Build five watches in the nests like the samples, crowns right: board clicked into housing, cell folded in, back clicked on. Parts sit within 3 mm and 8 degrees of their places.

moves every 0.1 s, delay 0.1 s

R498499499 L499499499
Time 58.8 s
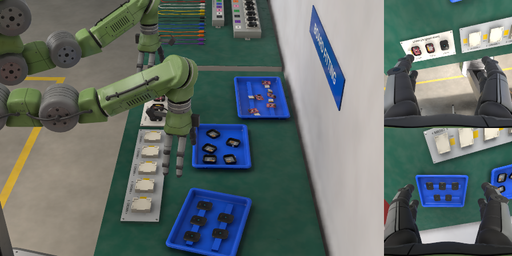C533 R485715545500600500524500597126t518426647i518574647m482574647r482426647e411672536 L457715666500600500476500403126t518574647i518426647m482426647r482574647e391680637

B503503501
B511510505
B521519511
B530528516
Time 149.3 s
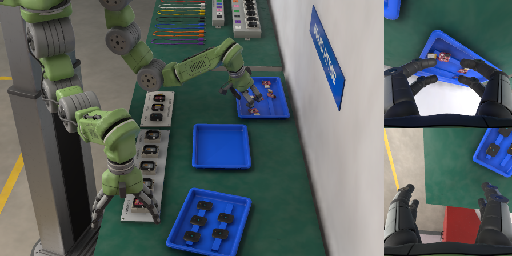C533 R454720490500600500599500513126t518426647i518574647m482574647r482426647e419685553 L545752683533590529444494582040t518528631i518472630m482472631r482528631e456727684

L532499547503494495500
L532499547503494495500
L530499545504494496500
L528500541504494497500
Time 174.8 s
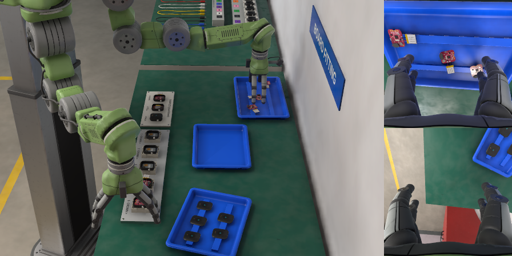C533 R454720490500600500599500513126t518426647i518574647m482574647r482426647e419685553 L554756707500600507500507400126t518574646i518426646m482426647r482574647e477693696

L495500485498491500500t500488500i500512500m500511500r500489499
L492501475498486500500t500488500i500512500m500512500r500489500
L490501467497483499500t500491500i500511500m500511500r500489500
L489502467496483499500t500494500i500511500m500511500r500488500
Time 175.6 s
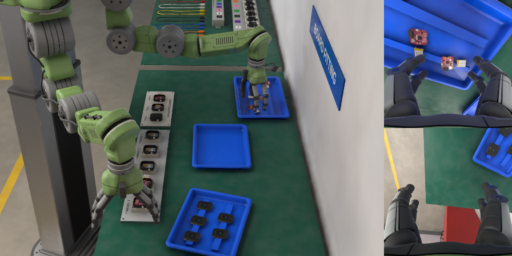C533 R454720490500600500599500513126t518426647i518574647m482574647r482426647e419685553 L549757688500600501535501406090t518556647i518449647m482449647r482551647e472697690

Lt500492500i500512488m500512488r500488488
Lt500491498i500512486m500513486r500488487
Lt500491494i500511490m500511490r500489490
Lt500491491i500509495m500509495r500491495
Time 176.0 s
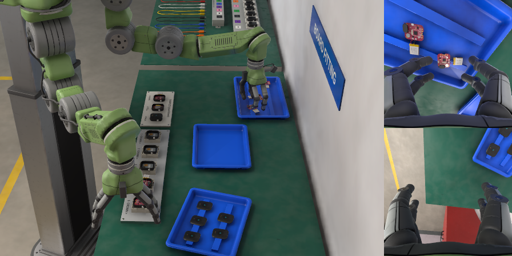C533 R454720490500600500599500513126t518426647i518574647m482574647r482426647e419685553 L549757686500600499538499407064t518546646i518466636m482465636r482534636e472698690

Lt500490488i500503498m500503498r500498498
Lt500489489i500503499m500503499r500497499
Lt500490493
Lt500494498i500501500m500501500r500499500
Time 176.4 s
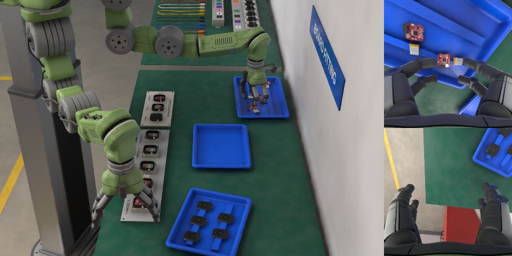C533 R454720490500600500599500513126t518426647i518574647m482574647r482426647e419685553 L549757686500600499538499407043t518532634i518473631m482473631r482527631e472698690

Lt500503503i500505499m500505499r500495499
Lt500498499i500501500m500501500r500499500
hold
L500501502t500496498r500502501
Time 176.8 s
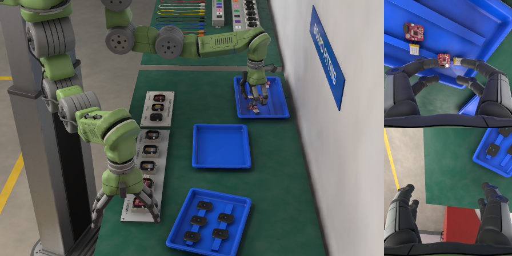C533 R454720490500600500599500513126t518426647i518574647m482574647r482426647e419685553 L549757687500600499538499407037t518529633i518476630m482476630r482524630e472698690

L499506505501500500500
L499511507r500501500
L499514507
L499513505
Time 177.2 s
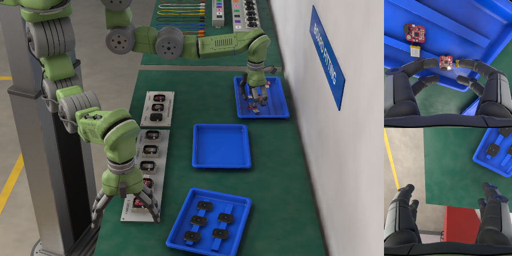C533 R454720490500600500599500513126t518426647i518574647m482574647r482426647e419685553 L549760688500600500538500407034t518525631i518475630m482475630r482525631e472699690

L499511502
L499508500
hold
hold
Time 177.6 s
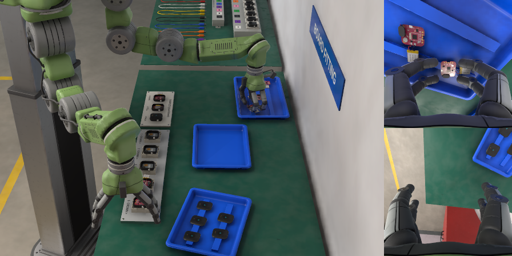C533 R454720490500600500599500513126t518426647i518574647m482574647r482426647e419685553 L549765689500600500538500407034t518525631i518475630m482475630r482525630e472701691

hold
Lt500496500i500504500m500504500r500496500
Lt500495500i500505500m500505500r500495500
Lt500495500
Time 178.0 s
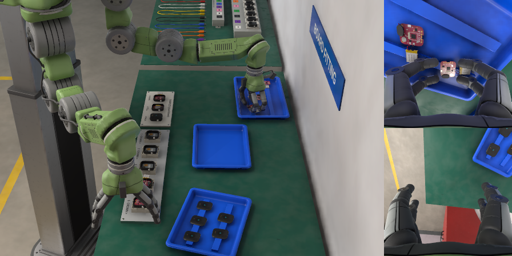C533 R454720490500600500599500513126t518426647i518574647m482574647r482426647e419685553 L549765689500600500538500407030t518523631i518477630m482477630r482524630e472701691

Li500505500m500505500r500495500
Lt500498500i500505500m500505500r500495500
Lt500502500i500501500m500501500r500499500
Lt500500498i500503498m500503498r500497498
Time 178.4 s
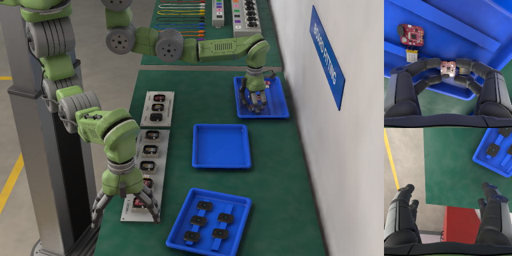C533 R454720490500600500599500513126t518426647i518574647m482574647r482426647e419685553 L549765689500600500538500407023t518520631i518481631m482481631r482520631e472701691

Lt500498498i500506497m500506497r500494497
L500498501t500497498i500506497m500506497r500493497
L500492501i500507497m500507497r500492497
L499484501t500496498m500508496r500492496
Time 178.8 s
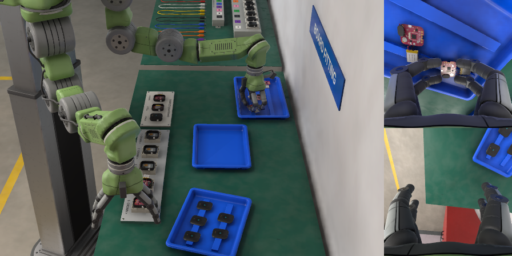C533 R454720490500600500599500513126t518426647i518574647m482574647r482426647e419685553 L549764689500600500538500407023t518521630i518481630m482481630r482520630e472701691

L498475500
L496471498500498500500
L491476492500493500500
L484485484500486500500
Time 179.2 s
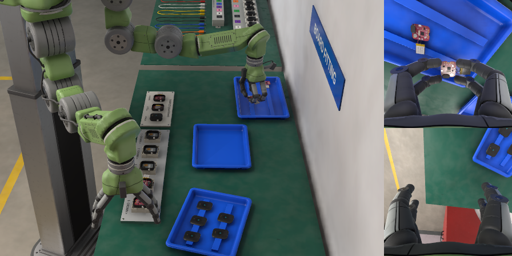C533 R454720490500600500599500513126t518426647i518574647m482574647r482426647e419685553 L548754688501600500540500408023t518521630i518481630m482481630r482520630e471697691

L476492475500479500500
L469497468500473501500
L465499463500469501500
L463499461499468500500
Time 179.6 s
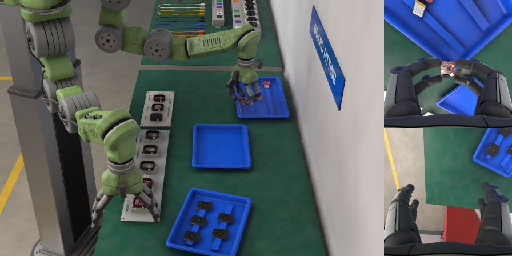C533 R454720490500600500599500513126t518426647i518574647m482574647r482426647e419685553 L537751676500600501569500428023t518521630i518481630m482481630r482520630e463699687

L461500460499467500500e474509493
L462500460499467501500e477506494
L462500460499467501500
L462499460500466501500
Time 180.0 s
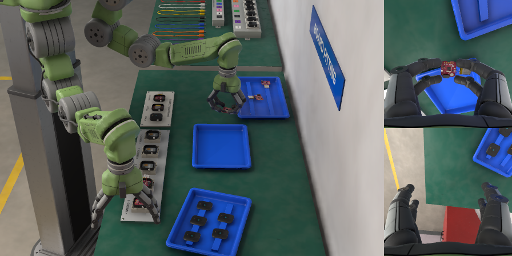C533 R454720490500600500599500513126t518426647i518574647m482574647r482426647e419685553 L521751658501600501595499470023t518521630i518481630m482481630r482520630e451703684

L462500460499466501500
L462500461499467501500
L462500460499467501500
L461500460499467500500
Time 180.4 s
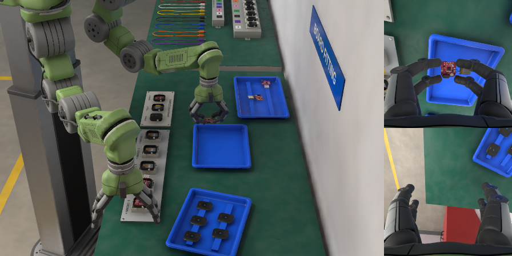C533 R454720490500600500599500513126t518426647i518574647m482574647r482426647e419685553 L504750640501600501598499520023t518521630i518481630m482481630r482520630e444708683

L462499460499467500500e495505492
L462499460499467501500e497500490
L462499460499467501500e498499487
L462499460499467501500e498499485
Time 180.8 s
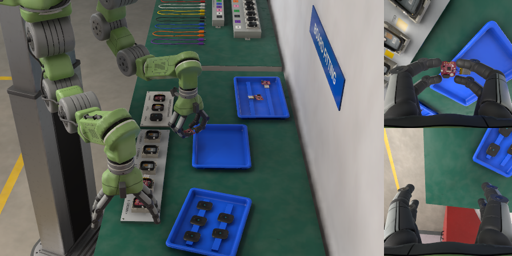C533 R454720490500600500599500513126t518426647i518574647m482574647r482426647e419685553 L488750622501600501576499565023t518521630i518481630m482481630r482520630e441710679

L462499460499467501500e499498482
L463499461499467501500e499498481
L465499464499470500500e498498480
L469499468499474500500
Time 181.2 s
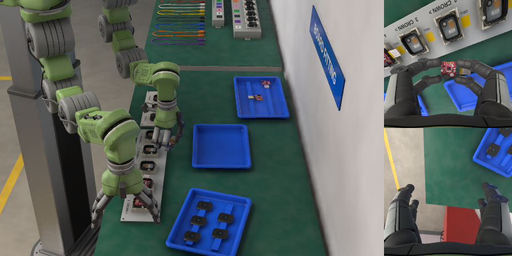C533 R454720490500600500599500513126t518426647i518574647m482574647r482426647e419685553 L472750604501600501535499594023t518521630i518481630m482481630r482520630e440709671

L475499474499478501500
L482499480499483501500
L488499488499490500500
L493499494499494500500
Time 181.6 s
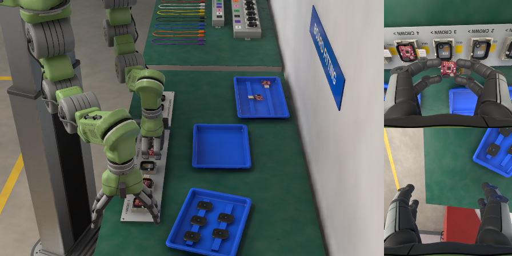C533 R454720490500600500599500513126t518426647i518574647m482574647r482426647e419685553 L462750593500600501506499600023t518521630i518481630m482481630r482520630e439709663

L497500498
L499499500
hold
hold
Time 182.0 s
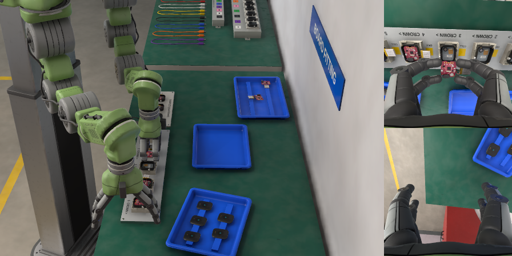C533 R454720490500600500599500513126t518426647i518574647m482574647r482426647e419685553 L461750592500600501502499600023t518521630i518481630m482481630r482520630e439710662

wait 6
L500499502
hold
hold
L497504501
L493508501
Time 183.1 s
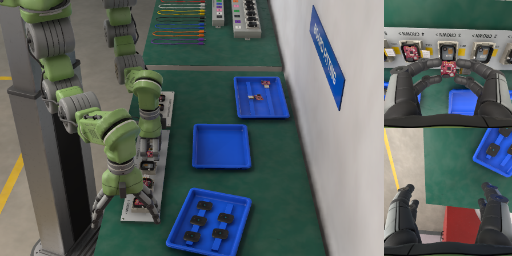C533 R454720490500600500599500513126t518426647i518574647m482574647r482426647e419685553 L461750592500600501502499600023t518521630i518481630m482481630r482520630e439710662

L491511501499499500500
L491513501
L494513502
L497511502
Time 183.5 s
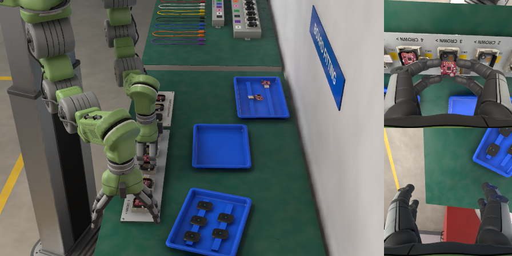C533 R454720490500600500599500513126t518426647i518574647m482574647r482426647e419685553 L458754592500600500501500600023t518521630i518481630m482481630r482520630e438714663

L499508501
L499506501
hold
hold
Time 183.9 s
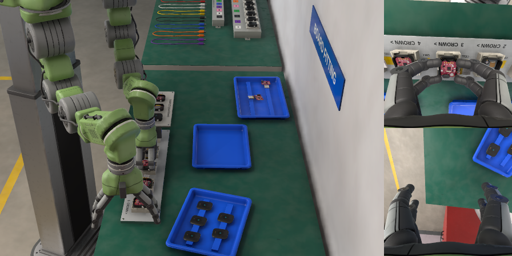C533 R454720490500600500599500513126t518426647i518574647m482574647r482426647e419685553 L457759592500600500501500600023t518521630i518481630m482481630r482520630e437716664

hold
Lt500498499i500504498m500504498r500496498
Lt500499500i500501500m500501500r500499500
Lt500501500i500499500m500499500r500501500
Lt500502500i500498500m500498500r500502500
Lt500503500i500497500m500497500r500503500
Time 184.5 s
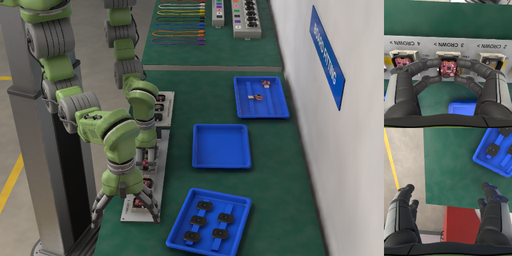C533 R454720490500600500599500513126t518426647i518574647m482574647r482426647e419685553 L457759592500600500501500600024t518521630i518481630m482481630r482520631e437716664

Lt500507500i500492500m500492500r500507500
Lt500505500
Li500494500
hold
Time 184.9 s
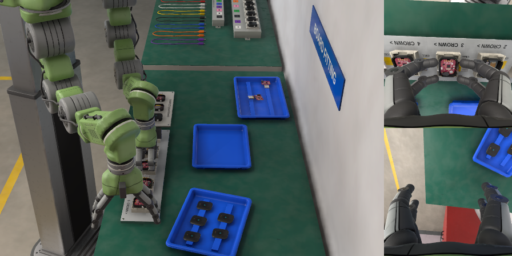C533 R454720490500600500599500513126t518426647i518574647m482574647r482426647e419685553 L457759592500600500501500600037t518527630i518474630m482474631r482527631e437716664

hold
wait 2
L500496501
L500489502
L503484506
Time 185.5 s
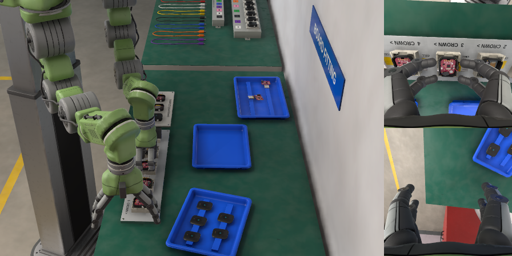C533 R454720490500600500599500513126t518426647i518574647m482574647r482426647e419685553 L457758592500600500501500600039t518528630i518472630m482472631r482528631e437716664

L509483513500499500500
L518487522
L526494532
L533499539499500500500
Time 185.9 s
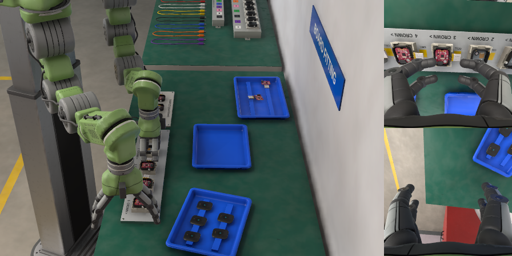C533 R454720490500600500599500513126t518426647i518574647m482574647r482426647e419685553 L462752597500600499501501600039t518528630i518472630m482472631r482528631e438713667

L536500543
L537500545e499497524
L537500545
L538500545500500499500
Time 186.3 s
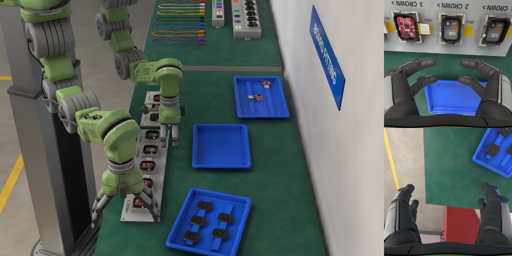C533 R454720490500600500599500513126t518426647i518574647m482574647r482426647e419685553 L477751615499600498500502600039t518528630i518472630m482472631r482528631e438713679

L538500545
L538500545500500499500
L538501545
L538501545500500500500
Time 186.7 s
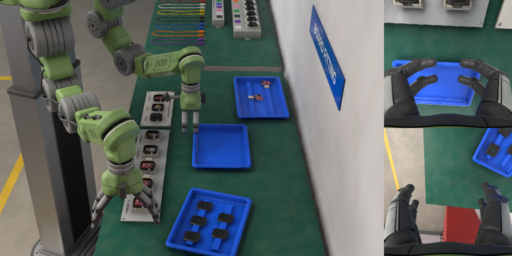C533 R454720490500600500599500513126t518426647i518574647m482574647r482426647e419685553 L493751635500600497501503600039t518528630i518472630m482472631r482528631e438712685

L538500545
L539500546500500499500
L539500546
L538500545
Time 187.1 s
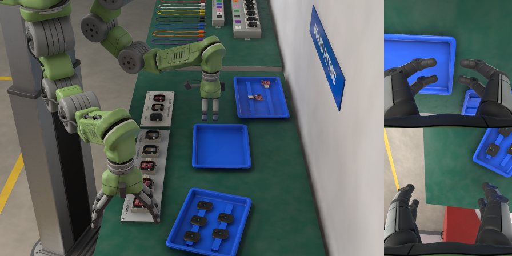C533 R454720490500600500599500513126t518426647i518574647m482574647r482426647e419685553 L510752654499600496501504600039t518528630i518472630m482472631r482528631e442711686

L538500545500500499500
L538500545
L538499546500499499500
L539499546
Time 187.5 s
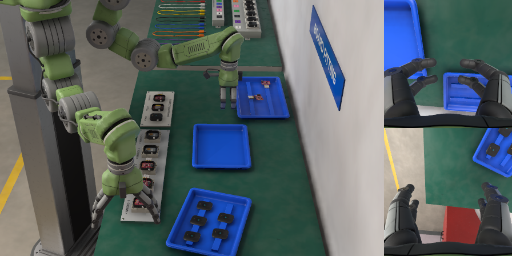C533 R454720490500600500599500513126t518426647i518574647m482574647r482426647e419685553 L526752674499600495501505600039t518528630i518472630m482472631r482528631e453709688

L539500545500500499500
L539500545
L538499545500500499500
L537499544
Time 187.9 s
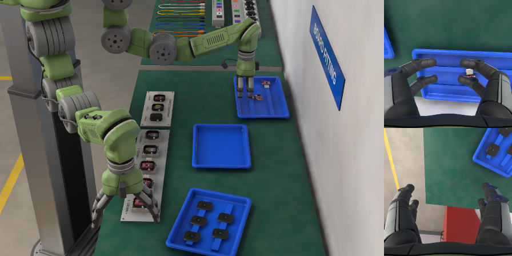C533 R454720490500600500599500513126t518426647i518574647m482574647r482426647e419685553 L543752694499600494500506600039t518528630i518472630m482472631r482528631e468705694

L535499541500500499500
L530499535
L524498529
L518498521500500499500
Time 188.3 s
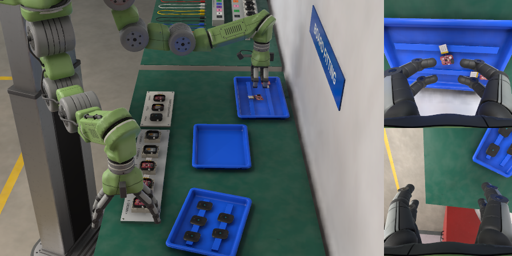C533 R454720490500600500599500513126t518426647i518574647m482574647r482426647e419685553 L557752711499600493500507600039t518528630i518472630m482472631r482528631e483699702

L511498513
L505499507
L502499502
L500499500500500499500
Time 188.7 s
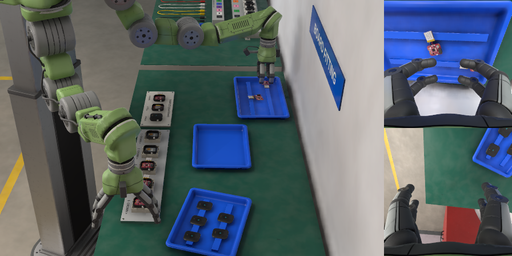C533 R454720490500600500599500513126t518426647i518574647m482574647r482426647e419685553 L563752718499600493500507600039t518528630i518472630m482472631r482528631e488695705

hold
hold
hold
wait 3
L498499499
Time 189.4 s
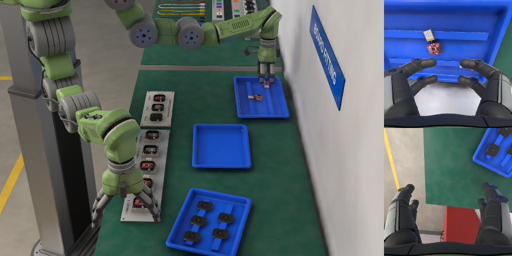C533 R454720490500600500599500513126t518426647i518574647m482574647r482426647e419685553 L563752718500600493500507600039t518528630i518472630m482472631r482528631e488696705

hold
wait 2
Lt500505501i500495501m500495501r500505501
Lt500508507i500490509m500489509r500511509
Lt500512513i500485516m500485516r500515516
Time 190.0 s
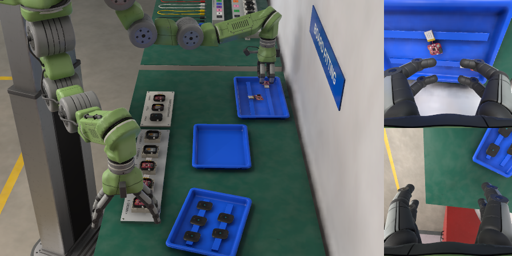C533 R454720490500600500599500513126t518426647i518574647m482574647r482426647e419685553 L563752718500600493500507600041t518529631i518471631m482472631r482528631e488696705

Lt500516514i500483514m500483514r500517514
Lt500518509i500483507m500483507r500517507
Lt500518504i500483502m500483502r500517502
Lt500519500i500482500m500482500r500518500
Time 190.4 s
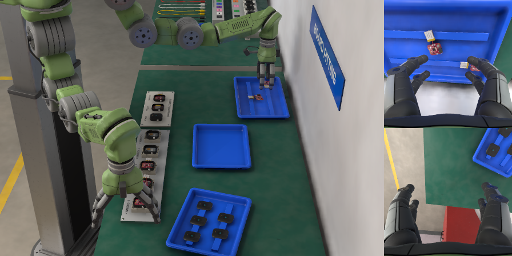C533 R454720490500600500599500513126t518426647i518574647m482574647r482426647e419685553 L563752718500600493500507600080t518547646i518451646m482451647r482549647e488696705

Lt500519500i500482500m500482500r500518500
Li500486500m500486500r500514500
Lt500508500
Lm500497500r500503500
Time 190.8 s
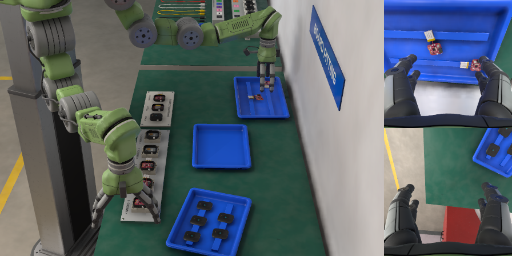C533 R454720490500600500599500513126t518426647i518574647m482574647r482426647e419685553 L563752718500600493500507600125t518571647i518429647m482429647r482571647e488696705

hold
hold
hold
L499503500
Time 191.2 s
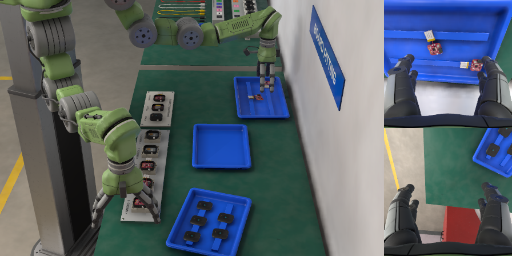C533 R454720490500600500599500513126t518426647i518574647m482574647r482426647e419685553 L563752718500600493500507600126t518574647i518426647m482426647r482574647e488696705

L499508500500499500500
L499512500
L499513500
L499511500500500499500
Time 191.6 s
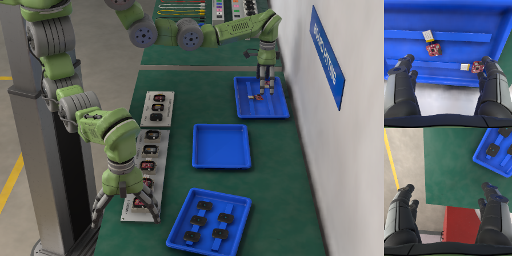C533 R454720490500600500599500513126t518426647i518574647m482574647r482426647e419685553 L563755717500600493499507600126t518574647i518426647m482426647r482574647e488697705

L499508500
L499505500
L499502501
hold
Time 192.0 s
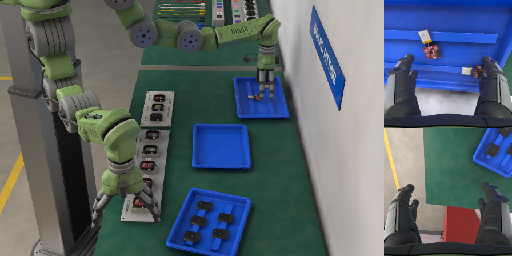C533 R454720490500600500599500513126t518426647i518574647m482574647r482426647e419685553 L563759717500600493499507600126t518574647i518426647m482426647r482574647e487699705

hold
L499500497e501505498
L499500494
L499500492r500499500
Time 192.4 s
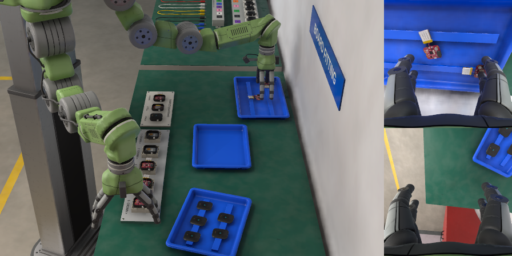C533 R454720490500600500599500513126t518426647i518574647m482574647r482426647e419685553 L563760717501600493499507600126t518574647i518426647m482426647r482576646e487700705

L499499491r500497501
L499499491r500497501
L499499492r500497501
L499500492
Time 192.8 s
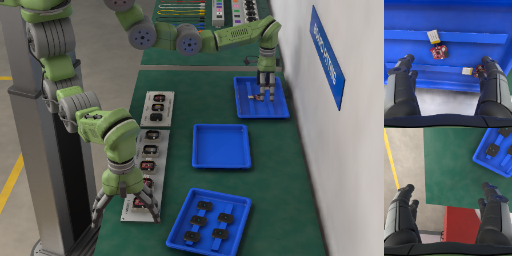C533 R454720490500600500599500513126t518426647i518574647m482574647r482426647e419685553 L563760713501600493499507600126t518574647i518426647m482426647r482575646e487701703

L499500492
L499500492r500498500
L499500492
L499500492
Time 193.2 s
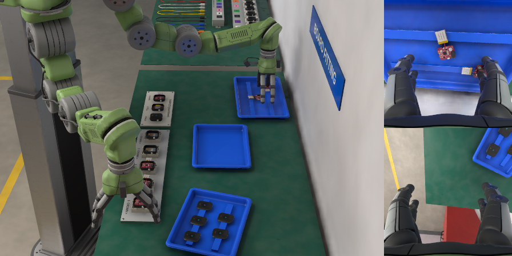C533 R454720490500600500599500513126t518426647i518574647m482574647r482426647e419685553 L563760709500600493499507600126t518574647i518426647m482426647r482574646e487702701

L499499492
L499499493r500498501
L499499494
Lr500499501
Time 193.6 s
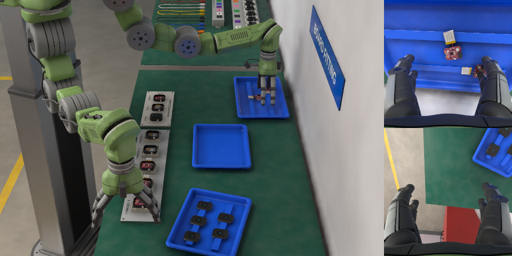C533 R454720490500600500599500513126t518426647i518574647m482574647r482426647e419685553 L563760706500600493499507600126t518574647i518426647m482426647r482573646e486702700

hold
L499495500
L499491500
L499491501r500501500
